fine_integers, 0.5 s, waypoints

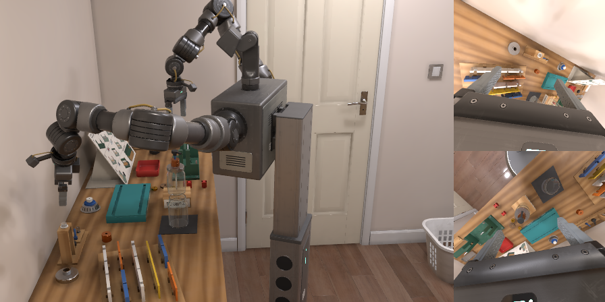R 379 -75 410, 0 0 -100, 0 100 0, 110. L 467 545 374, 37 -28 -89, 49 -75 44, 110. Base. Camera -464 1656 1016, 32 -87 -37, -94 -34 -1
37905,-7496,41020,3,-31405,-3,11000,46655,54458,37351,25938,8172,3821,11000,0,0,0

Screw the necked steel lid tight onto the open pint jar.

37934,-7517,41049,4,-31413,-1,11000,46380,47494,22103,24221,6299,2931,11000,1,0,-6
